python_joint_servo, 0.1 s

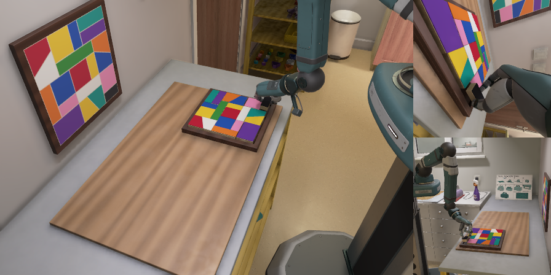R joints 51 62 130 -63 -44, 330 -349 63, -10 -54 -84, 95 -29 8, 12, tips 15 28 124, 15 66 125, 7 45 65. Torso joints 763. Base. Camera 492 621 746, 3 -75 -66, -100 -5 0
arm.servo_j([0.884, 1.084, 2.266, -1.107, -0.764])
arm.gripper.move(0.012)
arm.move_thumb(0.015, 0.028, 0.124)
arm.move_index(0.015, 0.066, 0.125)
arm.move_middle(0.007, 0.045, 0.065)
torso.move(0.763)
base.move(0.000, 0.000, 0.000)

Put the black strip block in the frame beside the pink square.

arm.servo_j([0.887, 1.128, 2.267, -1.207, -0.765])
arm.gripper.move(0.000)
arm.move_thumb(0.016, 0.035, 0.122)
arm.move_index(0.016, 0.059, 0.124)
arm.move_middle(0.007, 0.045, 0.064)
